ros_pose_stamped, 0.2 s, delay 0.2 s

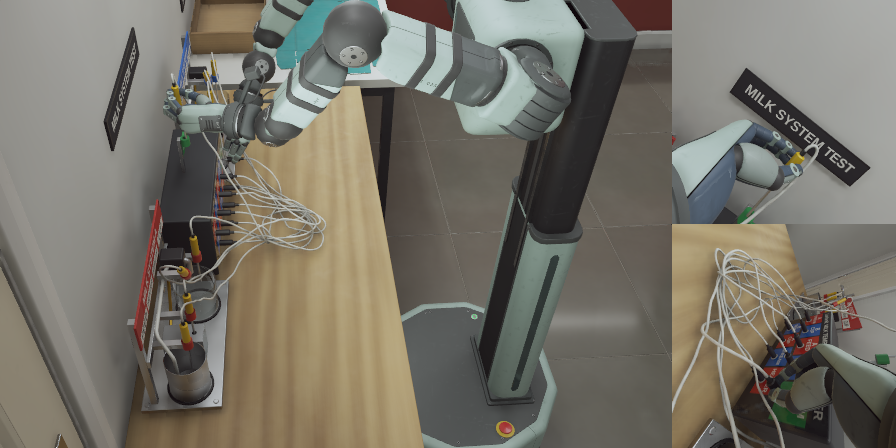R 566 -122 100, 34 -6 -94, 14 99 -1, 0, tips 10 30 104, 14 48 105, 6 37 56, -8 32 50. L 646 2 339, 54 -84 -1, -84 -54 2, 7, tips 14 -28 104, 20 -48 106, 6 -48 105, -9 -36 47. Base. Camera 437 1113 1039, -6 -73 -68, -100 7 1
right_pose: {position: {x: 0.5660, y: -0.1222, z: 0.0995}, orientation: {x: 0.068, y: 0.982, z: -0.019, w: 0.176}}
right_gripper: {position: 0.0000}
right_thumb: {thumb_x: 0.0099, thumb_y: 0.0300, thumb_z: 0.1041}
right_index: {index_x: 0.0137, index_y: 0.0477, index_z: 0.1053}
right_middle: {middle_x: 0.0055, middle_y: 0.0371, middle_z: 0.0557}
right_ring: {ring_x: -0.0081, ring_y: 0.0317, ring_z: 0.0495}
left_pose: {position: {x: 0.6461, y: 0.0022, z: 0.3389}, orientation: {x: 0.627, y: -0.335, z: 0.614, w: 0.343}}
left_gripper: {position: 0.0074}
left_thumb: {thumb_x: 0.0137, thumb_y: -0.0279, thumb_z: 0.1045}
left_index: {index_x: 0.0197, index_y: -0.0481, index_z: 0.1061}
left_middle: {middle_x: 0.0056, middle_y: -0.0479, middle_z: 0.1053}
left_ring: {ring_x: -0.0088, ring_y: -0.0361, ring_z: 0.0467}
base: {forward: 0.0000, left: 0.0000, turn_left: 0.000}

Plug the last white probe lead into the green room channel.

right_pose: {position: {x: 0.5677, y: -0.1215, z: 0.0994}, orientation: {x: 0.068, y: 0.982, z: -0.018, w: 0.175}}
right_thumb: {thumb_x: 0.0143, thumb_y: 0.0494, thumb_z: 0.0965}
right_index: {index_x: 0.0172, index_y: 0.0297, index_z: 0.0975}
right_middle: {middle_x: 0.0055, middle_y: 0.0370, middle_z: 0.0555}
right_ring: {ring_x: -0.0081, ring_y: 0.0316, ring_z: 0.0495}
left_pose: {position: {x: 0.6465, y: 0.0029, z: 0.3316}, orientation: {x: 0.631, y: -0.336, z: 0.610, w: 0.343}}
left_gripper: {position: 0.0000}
left_thumb: {thumb_x: 0.0145, thumb_y: -0.0472, thumb_z: 0.0973}
left_index: {index_x: 0.0175, index_y: -0.0364, index_z: 0.1017}
left_middle: {middle_x: 0.0047, middle_y: -0.0398, middle_z: 0.1010}
left_ring: {ring_x: -0.0087, ring_y: -0.0357, ring_z: 0.0471}
base: {forward: -0.0001, left: 0.0000, turn_left: 0.000}
